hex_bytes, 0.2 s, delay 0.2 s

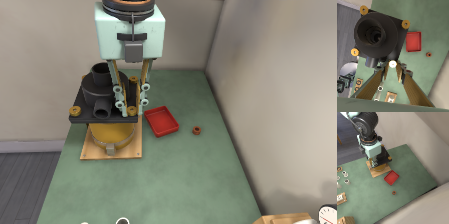R -65 355 376, -2 100 2, 97 2 26, 26. Camera 581, 7 70 71, 100 -9 0

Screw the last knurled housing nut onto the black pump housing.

8007FF8007F4804BD3FFA
